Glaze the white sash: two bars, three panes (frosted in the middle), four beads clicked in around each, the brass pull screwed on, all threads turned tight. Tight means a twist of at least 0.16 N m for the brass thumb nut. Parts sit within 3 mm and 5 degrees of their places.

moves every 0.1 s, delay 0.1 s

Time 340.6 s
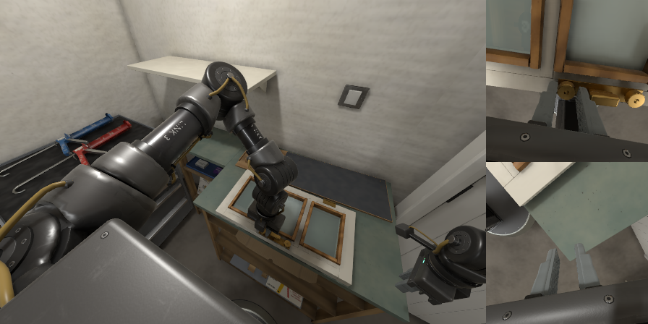C543 R602631270500600500580500560022e643537234 L518647314500600500582500442026e487536348 E529543

L500499501500463500500e500500500
L500500501500444500500
L500500500500436500500
L500500500500435500500
L500500500500434500500e496504503
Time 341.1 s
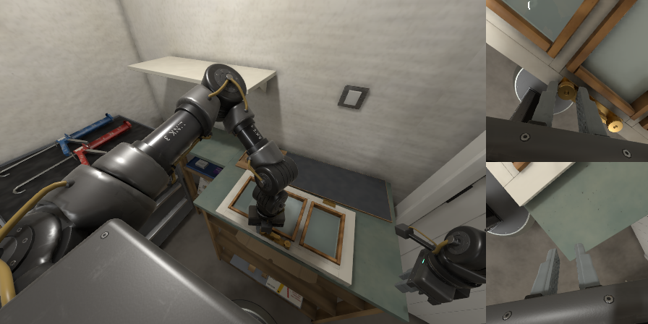C543 R602631270500600500580500560022e643537234 L518647314500600500600500502026e487538349 E529543

L499500500500435500500
L500499500500436500500
L500499499500435500500e496505503
L500500500500435500500
L500501500500435500500e498504502
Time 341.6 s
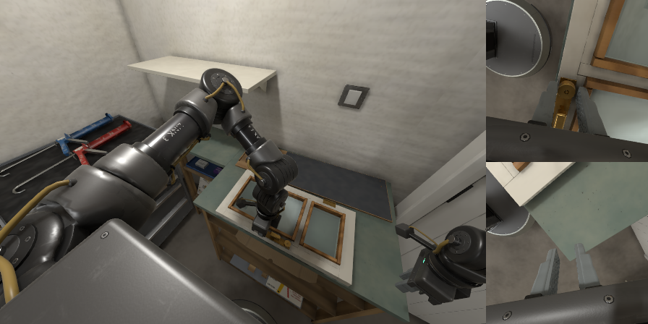C543 R602631270500600500580500560022e643537234 L518646314500600500542500591026e485540350 E529543

L500501500500435500500
L500500500501435500500
L500500500501435500500
L500499500500436500500e498504501
L499500500500436500500
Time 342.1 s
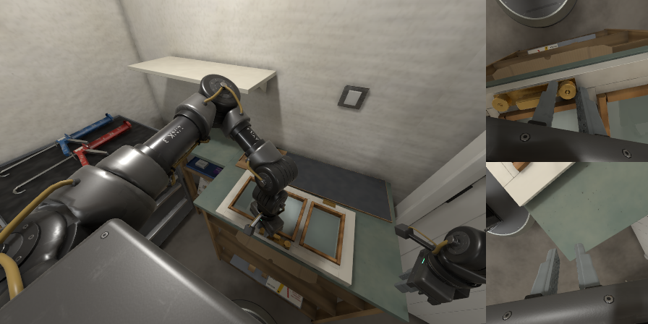C543 R602631270500600500580500560022e643537234 L518647314500600500429500570026e483544351 E529543

L500500500500436500500
L500500499500435500500e499504501
L500500500500435500500
L500500500500434500500
L500500500500435500500e497505502
